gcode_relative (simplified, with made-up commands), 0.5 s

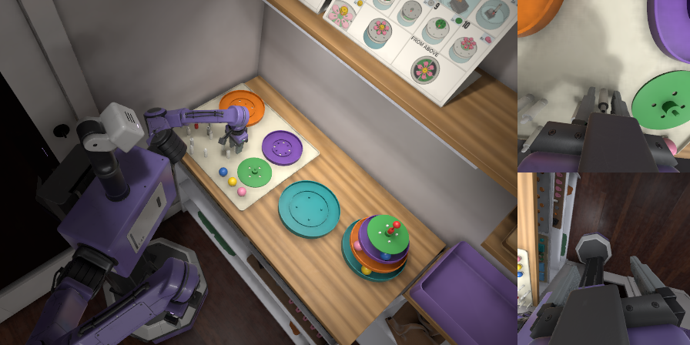R 370 -206 366, 0 0 -100, 0 -100 0, 94. L 211 520 29, 0 0 -100, 88 -48 0, 31. Base. Camera 550 -382 1367, -13 52 -84, 93 36 8

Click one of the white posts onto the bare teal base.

T2 G91 G1 X-0.8 Y0.7 Z4.8 A0.0 B0.0 C0.0 S0.5
